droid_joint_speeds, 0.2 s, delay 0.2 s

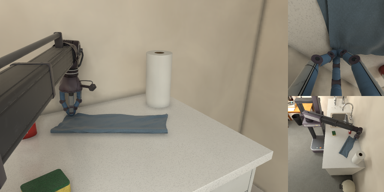R joints -64 240 239 4 -91 -133, 427 834 929, -8 2 -100, -95 -31 7, 0, tips 0 -5 148, 5 4 149, -5 4 148. Torso joints 694. Camera 250 -27 1330, 48 80 -37, 86 -51 1

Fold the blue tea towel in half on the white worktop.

[0.00, -0.036, -0.036, 0.03, 0.27, -0.03, 0.61, 0.000, 0.000, 0.000, 0.000, 0.000, 0.000, 0.000, 0.000, 0.000, 0.000]
